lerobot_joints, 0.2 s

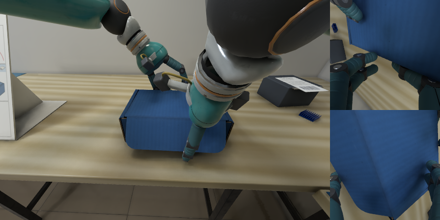R joints 81 42 -86 125 40 -88 121, 422 -65 861, 52 -1 -85, 82 -27 51, 126, tips 0 -78 144, 12 74 147, -12 74 146. L joints 83 33 -76 61 119 -54 -62, 560 -37 876, -4 -65 -76, 4 76 -65, 22, tips 0 20 146, 12 -20 147, -12 -19 147. Torso joints 475. Base. Head 0 34. Camera 196 0 1046, 83 0 -57, 0 -100 0
{"right_j1.pos": 81.4, "right_j2.pos": 41.7, "right_j3.pos": -85.6, "right_j4.pos": 124.6, "right_j5.pos": 40.3, "right_j6.pos": -88.2, "right_j7.pos": 120.8, "right_grip.pos": 100, "right_thumb_x.pos": 0.0, "right_thumb_y.pos": -78.5, "right_thumb_z.pos": 143.8, "right_index_x.pos": 11.5, "right_index_y.pos": 73.8, "right_index_z.pos": 146.7, "right_middle_x.pos": -11.5, "right_middle_y.pos": 74.1, "right_middle_z.pos": 146.3, "left_j1.pos": 83.0, "left_j2.pos": 32.7, "left_j3.pos": -75.5, "left_j4.pos": 61.3, "left_j5.pos": 119.3, "left_j6.pos": -54.5, "left_j7.pos": -62.5, "left_grip.pos": 18, "left_thumb_x.pos": 0.0, "left_thumb_y.pos": 19.9, "left_thumb_z.pos": 145.7, "left_index_x.pos": 11.5, "left_index_y.pos": -20.4, "left_index_z.pos": 147.0, "left_middle_x.pos": -11.5, "left_middle_y.pos": -18.9, "left_middle_z.pos": 146.9, "t1.pos": 475.5, "forward.pos": 0.0, "left.pos": 0.0, "turn_left.pos": 0.0, "pan.pos": 0.1, "tilt.pos": 34.5}

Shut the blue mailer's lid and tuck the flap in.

{"right_j1.pos": 81.6, "right_j2.pos": 41.1, "right_j3.pos": -86.7, "right_j4.pos": 125.3, "right_j5.pos": 36.0, "right_j6.pos": -90.2, "right_j7.pos": 122.2, "right_grip.pos": 96, "right_thumb_x.pos": 0.0, "right_thumb_y.pos": -73.5, "right_thumb_z.pos": 145.8, "right_index_x.pos": 11.5, "right_index_y.pos": 73.7, "right_index_z.pos": 146.7, "right_middle_x.pos": -11.5, "right_middle_y.pos": 74.0, "right_middle_z.pos": 146.4, "left_j1.pos": 83.1, "left_j2.pos": 32.6, "left_j3.pos": -75.7, "left_j4.pos": 61.5, "left_j5.pos": 119.0, "left_j6.pos": -54.4, "left_j7.pos": -62.3, "left_grip.pos": 17, "left_thumb_x.pos": 0.0, "left_thumb_y.pos": 19.8, "left_thumb_z.pos": 145.7, "left_index_x.pos": 11.5, "left_index_y.pos": -16.4, "left_index_z.pos": 146.0, "left_middle_x.pos": -11.5, "left_middle_y.pos": -18.5, "left_middle_z.pos": 146.8, "t1.pos": 475.4, "forward.pos": 0.2, "left.pos": 0.1, "turn_left.pos": 0.0, "pan.pos": 0.2, "tilt.pos": 34.4}
